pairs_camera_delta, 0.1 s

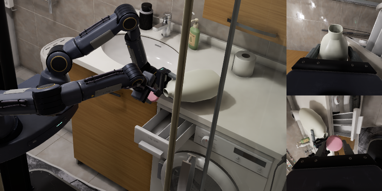R 36 -4 1743, 34 31 89, -47 87 -13, 53. L 158 -26 1924, 73 44 -52, -8 81 58, 90. Camera 1219, 5 -80 -60

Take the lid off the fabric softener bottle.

R: position x=+0 y=+0 z=+0 rotation rx=-0.1 ry=+0.0 rz=+0.0 grip=-10 | L: position x=+0 y=-1 z=-1 rotation rx=+0.3 ry=+0.7 rz=-0.8 grip=-9
